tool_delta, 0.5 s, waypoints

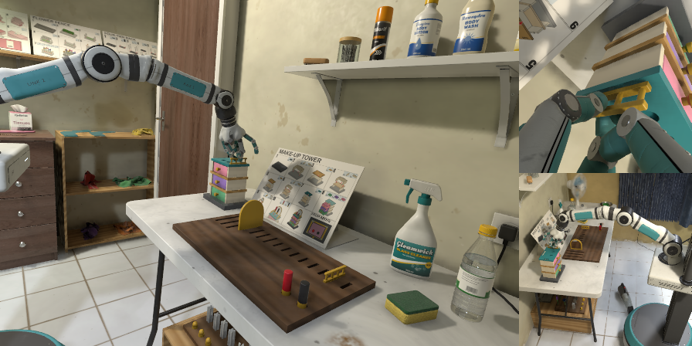R -68 197 1236, 29 90 32, -64 -6 77, 8, tips 0 -11 147, -20 7 93, 7 10 148, -8 10 148, -76 -25 147. Base. Camera 1153, 2 20 98, 100 -10 0

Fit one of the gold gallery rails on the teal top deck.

R500500501500500500509t500493500i500500501m502503500r498503500l501501500
